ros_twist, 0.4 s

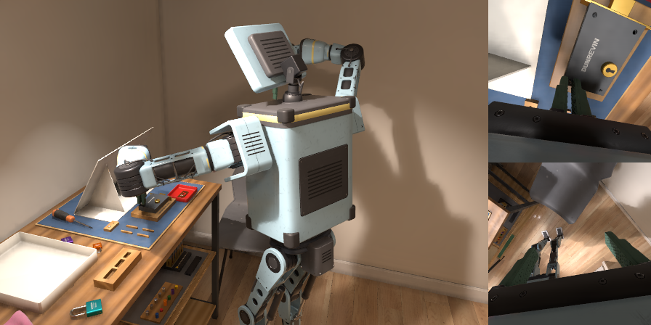R 435 -362 1260, 0 0 -100, 0 -100 0, 110. L 431 406 924, 1 0 -100, -76 -65 -1, 8. Base. Camera -921 972 1728, 71 -58 -40, -62 -79 3

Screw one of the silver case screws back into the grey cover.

right_twist: {linear: {x: 0.000, y: 0.000, z: 0.000}, angular: {x: 0.00, y: 0.00, z: 0.00}}
right_gripper: {position: 0.110}
left_twist: {linear: {x: -0.001, y: 0.000, z: 0.004}, angular: {x: 0.00, y: 0.00, z: 0.00}}
left_gripper: {position: 0.000}
cmd_vel: {linear: {x: 0.000, y: 0.000}, angular: {z: 0.000}}
